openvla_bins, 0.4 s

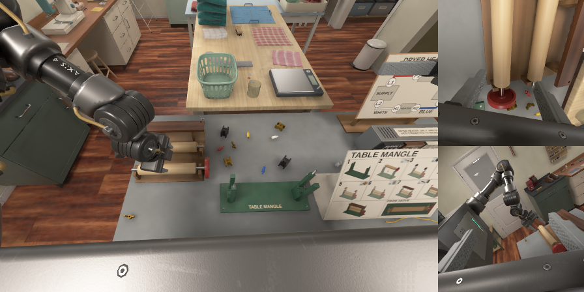R 289 -98 245, -99 -4 11, 11 -61 78, 110. L -182 43 589, 4 24 97, 16 -96 23, 73. Base. Camera 694, 0 -56 -83

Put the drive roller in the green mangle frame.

128 128 128 128 128 128 255 127 145 144 121 112 102 169 128 128 128
